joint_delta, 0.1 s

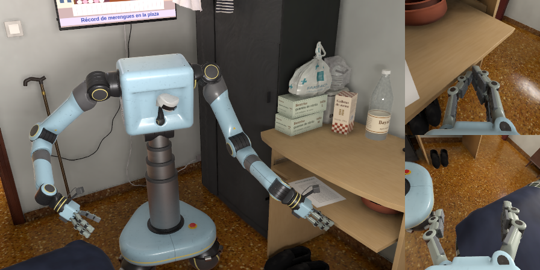R joints -17 50 97 108 -52 71, 358 -330 -29, 35 72 -59, 93 -25 25, 104. L joints 36 13 57 -40 -54 -109, 654 522 -16, 45 70 -56, 84 -54 1, 0. Torso joints 255. Camera 1650 -243 876, -88 25 -40, 28 96 -3

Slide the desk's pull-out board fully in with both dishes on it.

R500500500499500501500 L498518484490516523500
